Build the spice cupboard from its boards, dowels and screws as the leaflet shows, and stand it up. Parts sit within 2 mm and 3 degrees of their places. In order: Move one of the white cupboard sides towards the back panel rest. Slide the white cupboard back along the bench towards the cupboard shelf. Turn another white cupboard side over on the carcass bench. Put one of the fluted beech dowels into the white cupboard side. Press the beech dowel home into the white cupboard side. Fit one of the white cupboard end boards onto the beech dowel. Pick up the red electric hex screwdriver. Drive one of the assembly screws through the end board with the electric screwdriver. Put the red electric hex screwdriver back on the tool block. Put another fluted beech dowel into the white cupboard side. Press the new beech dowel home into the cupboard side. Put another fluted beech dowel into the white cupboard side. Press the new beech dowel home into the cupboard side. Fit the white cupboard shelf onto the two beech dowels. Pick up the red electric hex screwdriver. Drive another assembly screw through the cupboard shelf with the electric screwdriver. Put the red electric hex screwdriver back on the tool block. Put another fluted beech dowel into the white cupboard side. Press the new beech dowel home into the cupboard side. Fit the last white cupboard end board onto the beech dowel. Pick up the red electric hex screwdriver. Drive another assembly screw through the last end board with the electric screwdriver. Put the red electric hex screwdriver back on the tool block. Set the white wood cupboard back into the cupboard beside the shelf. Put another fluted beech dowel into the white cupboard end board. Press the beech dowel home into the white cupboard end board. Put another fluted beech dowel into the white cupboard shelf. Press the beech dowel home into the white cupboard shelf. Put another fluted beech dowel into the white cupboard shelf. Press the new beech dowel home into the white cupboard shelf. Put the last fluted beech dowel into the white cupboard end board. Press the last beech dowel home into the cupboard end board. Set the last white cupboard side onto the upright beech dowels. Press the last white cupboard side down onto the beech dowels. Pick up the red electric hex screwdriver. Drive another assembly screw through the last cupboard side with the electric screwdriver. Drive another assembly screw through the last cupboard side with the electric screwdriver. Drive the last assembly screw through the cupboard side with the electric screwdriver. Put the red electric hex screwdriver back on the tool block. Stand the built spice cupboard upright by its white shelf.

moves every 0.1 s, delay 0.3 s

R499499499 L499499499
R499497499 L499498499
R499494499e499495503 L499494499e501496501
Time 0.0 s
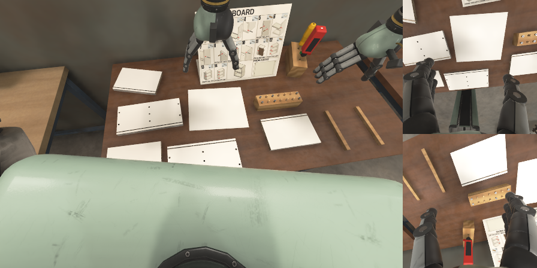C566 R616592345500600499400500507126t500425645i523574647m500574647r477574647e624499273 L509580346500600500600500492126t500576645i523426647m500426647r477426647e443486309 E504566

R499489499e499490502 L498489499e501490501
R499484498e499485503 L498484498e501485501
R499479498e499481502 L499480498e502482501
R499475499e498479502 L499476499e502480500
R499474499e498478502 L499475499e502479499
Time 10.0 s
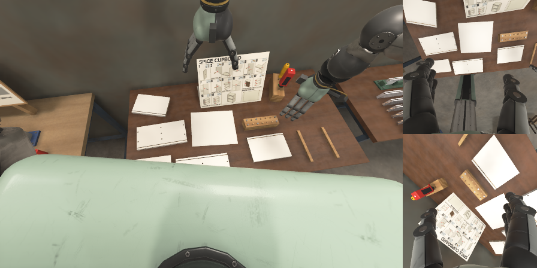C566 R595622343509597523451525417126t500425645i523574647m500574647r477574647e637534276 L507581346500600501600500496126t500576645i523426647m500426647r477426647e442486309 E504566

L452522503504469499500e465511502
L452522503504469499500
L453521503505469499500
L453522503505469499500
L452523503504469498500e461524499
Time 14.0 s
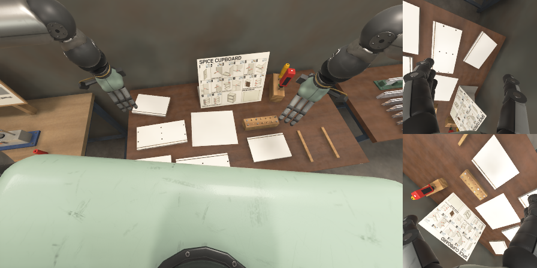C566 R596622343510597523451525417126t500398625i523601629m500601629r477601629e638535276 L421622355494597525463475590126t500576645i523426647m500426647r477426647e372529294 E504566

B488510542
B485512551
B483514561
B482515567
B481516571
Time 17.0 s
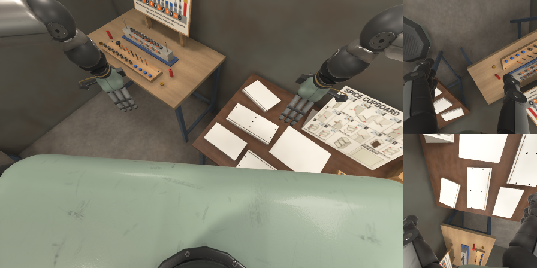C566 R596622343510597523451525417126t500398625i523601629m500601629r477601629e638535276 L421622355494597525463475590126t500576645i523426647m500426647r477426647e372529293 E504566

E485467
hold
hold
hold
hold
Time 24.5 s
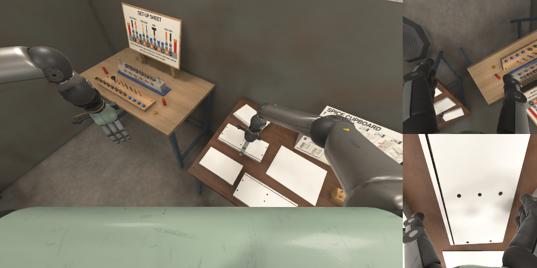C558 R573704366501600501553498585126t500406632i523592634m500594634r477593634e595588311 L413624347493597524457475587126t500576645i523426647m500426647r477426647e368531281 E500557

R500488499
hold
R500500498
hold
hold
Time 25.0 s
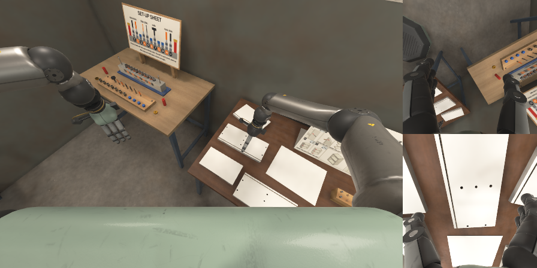C558 R573691367501600501553498585126t500406632i523593634m500593634r477593634e603580310 L413624347493597524457475587126t500576645i523426647m500426647r477426647e368531281 E500557

hold
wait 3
B502503500
B507511501
B511519501
B510518501
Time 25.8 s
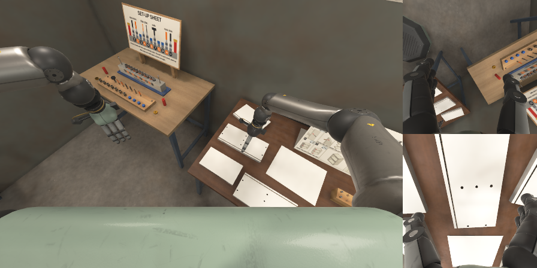C558 R573692366501600501553499585126t500406632i523593634m500593634r477593634e603580310 L413624347493597524457475587126t500576645i523426647m500426647r477426647e368531281 E500557

B505509500
hold
hold
hold
R502500498
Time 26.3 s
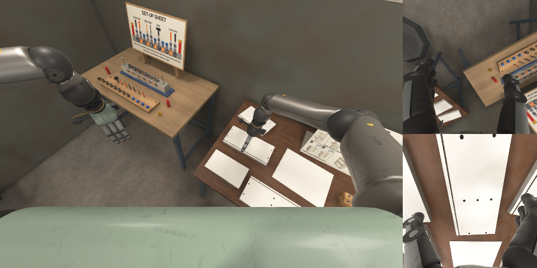C558 R574692365502600500553499585126t500406632i523593634m500593634r477593634e605580308 L414625346493597524457476587126t500576645i523426647m500426647r477426647e371530280 E500557

hold
hold
hold
hold
hold
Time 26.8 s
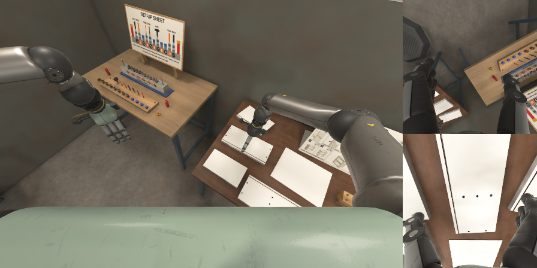C557 R573692366501600501553499585126t500406632i523593634m500593634r477593634e602580310 L413624347492597524457475587126t500576645i523426647m500426647r477426647e368531282 E500557

R508499502500502501500
R513500507500503501500 L501499499
R509500506
R502499501500501500500
hold
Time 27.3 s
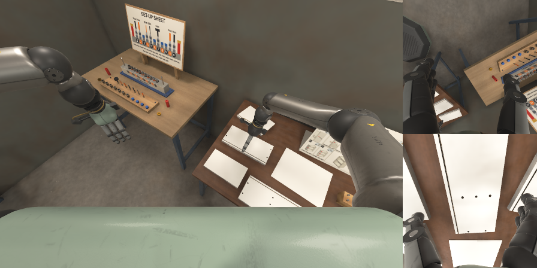C557 R576692368501600501555499583126t500406632i523593634m500593634r477593634e602580311 L413624347493597524457475587126t500576645i523426647m500426647r477426647e368531282 E500557

hold
R500508499
R500518499
R500527499501500499500
R499531501
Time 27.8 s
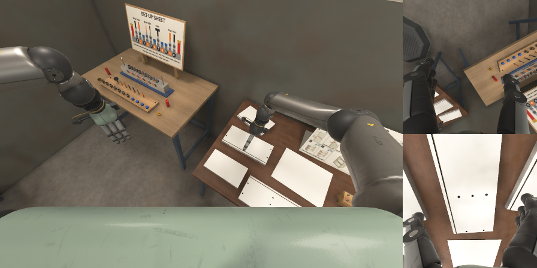C558 R577692369501600501556499583126t500406632i523593634m500593634r477593634e602580310 L413624347493597524457475587126t500576645i523426647m500426647r477426647e368531281 E500557

R500528499
R500520499
R500514499
R500511498
R501506499
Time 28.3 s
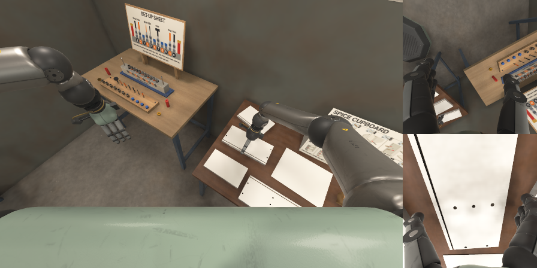C558 R576708369501600501556498583126t500406632i523593634m500593634r477593634e592590311 L413624347493597524457475587126t500576645i523426647m500426647r477426647e368531281 E500557

hold
hold
hold
Rt500504504i500497502m500497502r500497502
Rt500508506i500494504m500494504r500494504
Rt500511508i500491506m500491506r500491506
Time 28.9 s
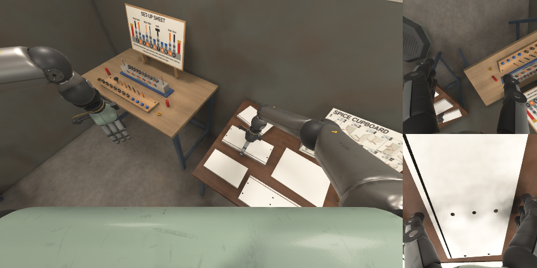C558 R576711369501600501556498583126t500406632i523593634m500593634r477593634e589592311 L413624347493597524457475587126t500576645i523426647m500426647r477426647e368531281 E500557

Rt500513508i500489507m500490507r500489507
Rt500513508i500488508m500489508r500488508
Rt500513506i500488507m500488507r500488507
Rt500501501i500500499m500498501r500499500
Rt500518507i500493503m500492503r500493503
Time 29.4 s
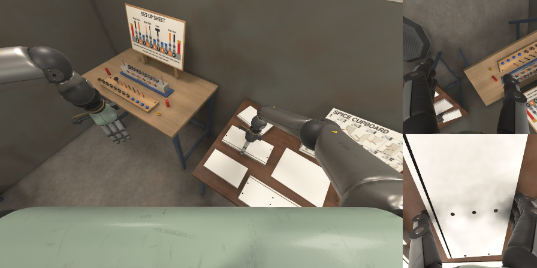C558 R576711369501600501556498583126t500416640i523584641m500584641r477584641e589592311 L413624347493597524457475587126t500576645i523426647m500426647r477426647e368531281 E500557

Rt500537511i500484506m500483506r500484506
Rt500552510i500475508m500474508r500475508
hold
Rt500551509i500473508m500473508r500473508
Rt500550509
hold
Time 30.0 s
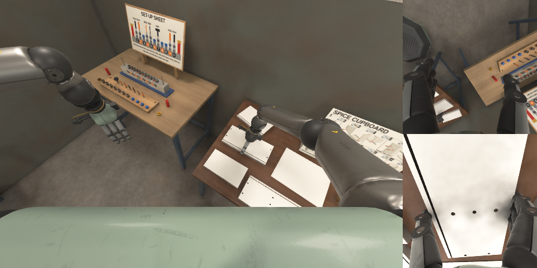C558 R576711369501600501556498583126t500419642i523582642m500582642r477582642e589592311 L413624347493597524457475587126t500576645i523426647m500426647r477426647e368531281 E500557

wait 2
R501495499
R501490499
R500483499
R500479499
R500477499e509487504
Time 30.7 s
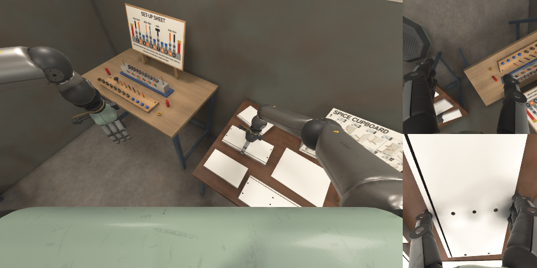C558 R576710369501600501556498583126t500419642i523581642m500582642r477581642e590592311 L413624347493597524457475587126t500576645i523426647m500426647r477426647e368531281 E500557

R500481498e506489504
R500489499
hold
hold
R500497499
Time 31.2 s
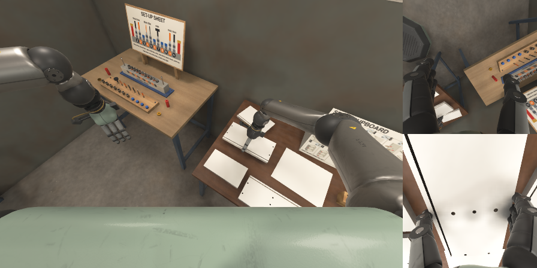C558 R576701369502600502556498583126t500419642i523581642m500582642r477581642e596586311 L413624347493597524457475587126t500576645i523426647m500426647r477426647e368531281 E500557

hold
hold
hold
R500497499
hold
hold
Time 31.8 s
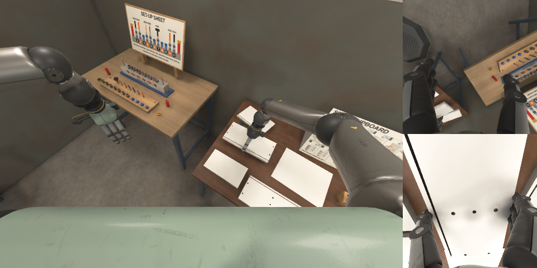C558 R576701369501600501556498583126t500419642i523581642m500582642r477581642e597586311 L413624347493597524457475587126t500576645i523426647m500426647r477426647e368531281 E500557

hold
R494492494
R488486489
R481479483
R476475479
R475473479
R478476480
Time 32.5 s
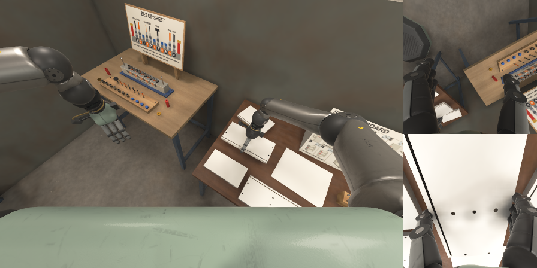C558 R572698366502600501556498583126t500419642i523581642m500582642r477581642e599584310 L413624347493597524457475587126t500576645i523426647m500426647r477426647e368531281 E500557

R483482485e502493502
R488488489
hold
R499497498
hold
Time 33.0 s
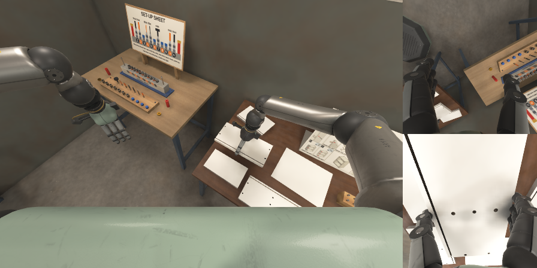C558 R561686357502600502556498583126t500419642i523581642m500582642r477581642e606580308 L413624347493597524457475587126t500576645i523426647m500426647r477426647e368531281 E500557

hold
hold
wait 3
B500498498
B500491493
B501482485
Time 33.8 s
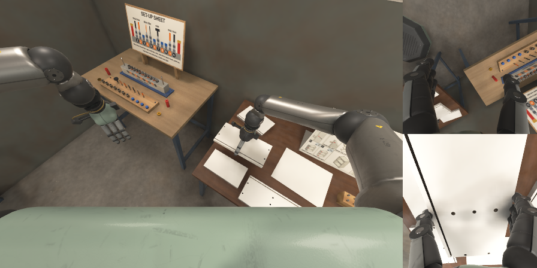C558 R560686356501600501556498583126t500419642i523581642m500582642r477581642e606580308 L413624347493597524457475587126t500576645i523426647m500426647r477426647e368531281 E500557

B501472477
R506500499 B500463469
B500455463
B500449457
B500443452
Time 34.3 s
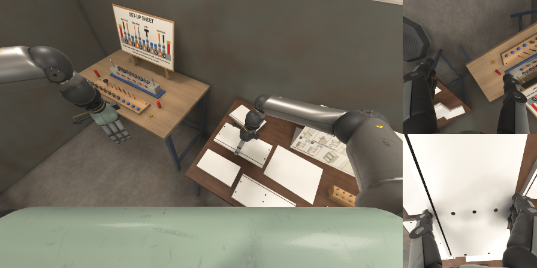C558 R562686356502600501556498583126t500419642i523581642m500582642r477581642e605580309 L415624347493597524457475587126t500576645i523426647m500426647r477426647e368530280 E500557

B500438448
B499434445
Rt500549509i500473508r500473508 B499433443
B499432442
B499432443
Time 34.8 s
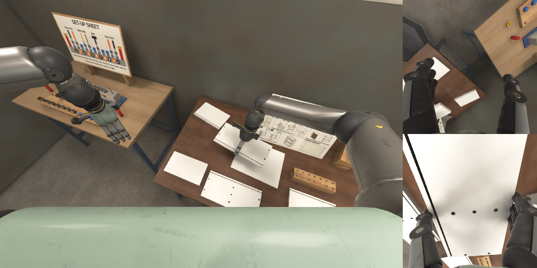C558 R561686356502600501556498583126t500419642i523581642m500582642r477581642e601580310 L414624346493597524457475587126t500576645i523426647m500426647r477426647e364531278 E500557

B499435446
B500439449
B500444452
B500449456
B500456463
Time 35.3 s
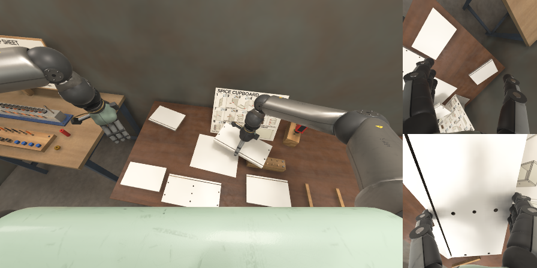C558 R560686355501600501556498583126t500419642i523581642m500581642r477581642e600580309 L413624346492597524457475587126t500576645i523426647m500426647r477426647e362531278 E500557

B500465471
B500474478
B500483485
B501492493
hold
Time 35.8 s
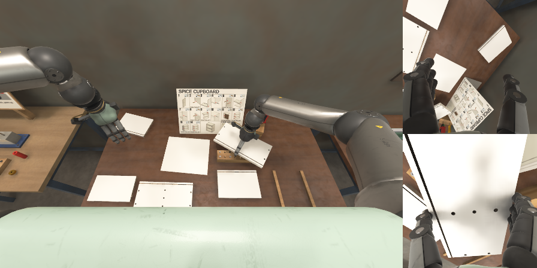C558 R559686355501600501556499583126t500419642i523581642m500581642r477581642e602580309 L412623346492597524457475587126t500576645i523426647m500426647r477426647e364531279 E500557

hold
hold
hold
hold
hold
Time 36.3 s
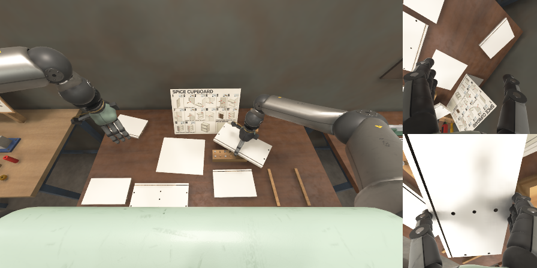C558 R560686356501600501556498583126t500419642i523581642m500581642r477581642e606580308 L413624347493597524457475587126t500576645i523426647m500426647r477426647e369531281 E500557

hold
hold
hold
R510499498500497500500
R522500497500494500500
